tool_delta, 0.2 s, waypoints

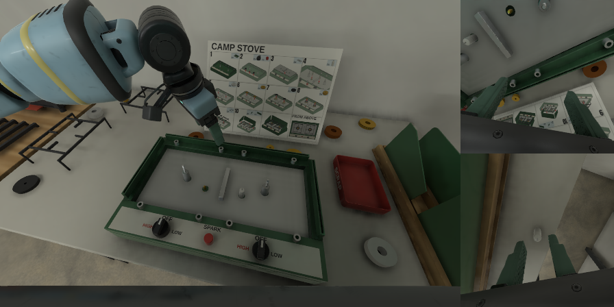R 652 396 278, 0 100 0, 95 0 32, 33. L -52 289 329, 22 96 14, -59 1 81, 82. Base. Head 0 49. Camera 1320, 0 76 65, 100 0 0

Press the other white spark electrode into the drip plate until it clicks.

R500500529500500500500 B500500500 E501500
